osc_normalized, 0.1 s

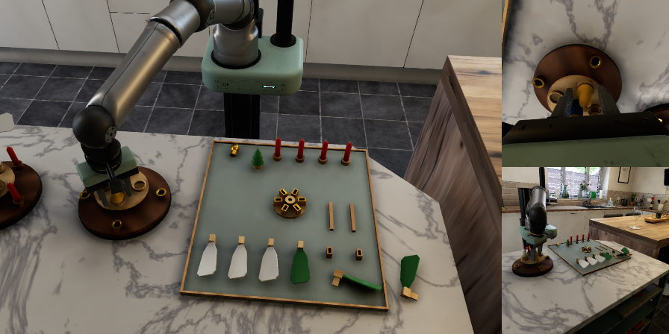R 690 -194 942, -10 -7 -99, 61 -79 -1, 44. Base. Camera 1302 162 1699, -69 -6 -72, -9 100 0

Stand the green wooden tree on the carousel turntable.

[0.000, 0.000, 0.040, 0.000, 0.000, 0.000, 0.19, 0.000, 0.000, 0.000]
